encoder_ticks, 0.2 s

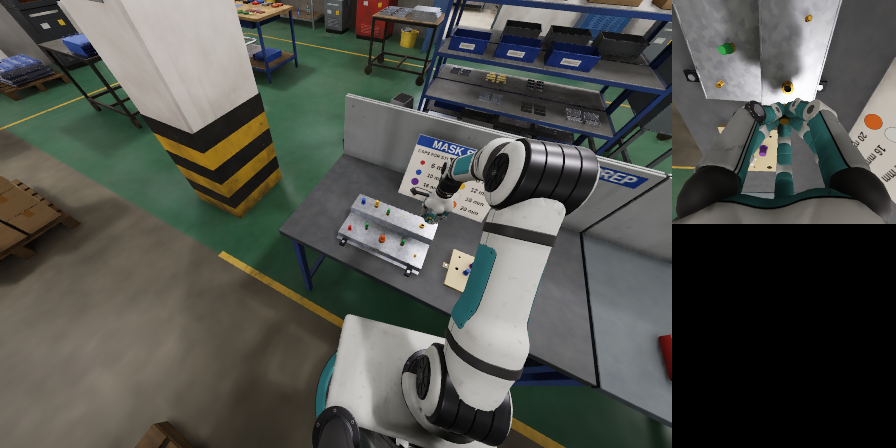R joints 3 39 94 0 46 61, 643 -33 146, 2 -1 -100, 44 -90 1, 8, tips 0 -11 148, 12 -3 147, 7 10 147, -7 10 148, -11 -3 147. Torso joints 789. Base. Camera 15 205 866, 57 14 -81, 24 -97 0
2084,2494,3112,2043,2573,2740,8,0,-11,148,12,-3,147,7,10,147,-7,10,148,-11,-3,147,789,0,0,2048

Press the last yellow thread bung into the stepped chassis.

2073,2524,3082,2046,2582,2751,0,0,-4,144,4,-2,143,1,2,142,-1,2,143,-3,-1,142,789,0,0,2048
